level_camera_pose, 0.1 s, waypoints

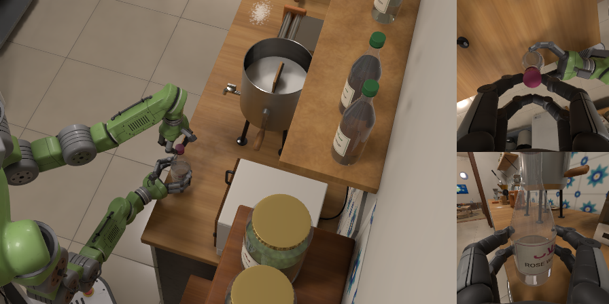R -93 1881 1052, 73 5 68, 68 0 -73, 59, tips 18 -37 146, 18 38 146, -18 39 146, -18 -37 146. L -108 1745 1063, 0 100 0, -68 0 -73, 22, tips 18 17 145, 18 -20 146, -18 -5 141, -18 5 141. Camera 1946, 3 86 51, 100 -4 0
R477970513573505568568500427059t500500500i500500500m500500500r500500500 L473936516500600500432500427022t500500500i500500500m500500500r500500500

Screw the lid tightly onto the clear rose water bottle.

R477970513572505569569500427044t500538486i500448477m500447477r500551478 L473937516500600500432500427007t500469483i500548470m500529479r500471480
